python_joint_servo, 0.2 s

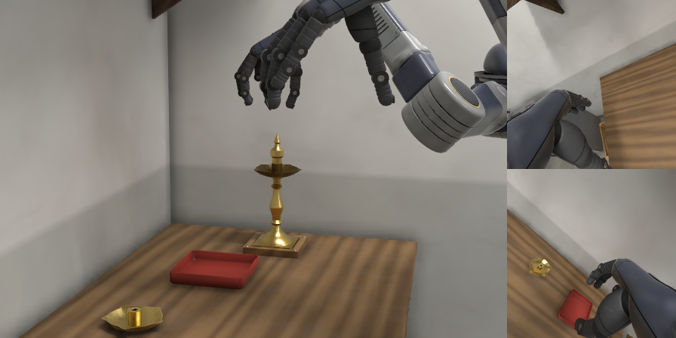R joints -47 98 47 95 -79 -97 -32, 511 -206 381, 5 -5 -100, 97 -24 6, 57, tips 15 10 124, 24 81 125, 6 84 125, -10 40 67, -22 39 60. L joints 49 100 -31 78 67 -116 18, 500 330 445, 0 0 -100, -100 0 0, 96, tips 15 12 123, 21 -106 124, 4 -106 125, -13 -107 122, -28 -104 102. Torso joints 590. Base. Camera 637 1106 528, -7 -98 -20, -100 7 1
right.servo_j([-0.813, 1.702, 0.820, 1.660, -1.382, -1.701, -0.567])
right.gripper.move(0.057)
right.move_thumb(0.015, 0.010, 0.124)
right.move_index(0.024, 0.081, 0.125)
right.move_middle(0.006, 0.084, 0.125)
right.move_ring(-0.010, 0.040, 0.067)
right.move_little(-0.022, 0.039, 0.060)
left.servo_j([0.859, 1.743, -0.542, 1.354, 1.171, -2.016, 0.313])
left.gripper.move(0.096)
left.move_thumb(0.015, 0.012, 0.123)
left.move_index(0.021, -0.106, 0.124)
left.move_middle(0.004, -0.106, 0.125)
left.move_ring(-0.013, -0.107, 0.122)
left.move_little(-0.028, -0.104, 0.102)
torso.move(0.590)
base.move(0.000, 0.000, 0.000)

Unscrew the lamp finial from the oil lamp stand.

right.servo_j([-0.758, 1.664, 0.824, 1.741, -1.390, -1.642, -0.576])
right.gripper.move(0.051)
right.move_thumb(0.015, 0.014, 0.124)
right.move_index(0.024, 0.079, 0.126)
right.move_middle(0.006, 0.080, 0.125)
right.move_little(-0.021, 0.039, 0.060)
left.servo_j([0.859, 1.745, -0.542, 1.352, 1.171, -2.016, 0.312])
